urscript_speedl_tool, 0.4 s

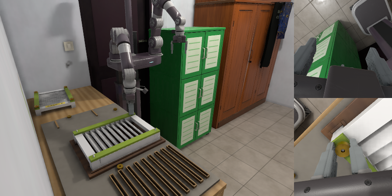R -104 495 961, 0 100 0, 10 0 -100, 26. L 245 238 1458, 0 100 0, -99 0 17, 94. Base. Camera 592, -1 39 92, 100 2 0

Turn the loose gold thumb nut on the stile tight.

speedl(in_tool([-0.001, -0.001, 0.002, 0.02, 0.00, 0.31]), a=5) # right
rq_move(255) # right
speedl(in_tool([0.000, 0.000, 0.000, 0.00, 0.00, 0.00]), a=5) # left
rq_move(0) # left
set_base([0.000, 0.000, 0.000])
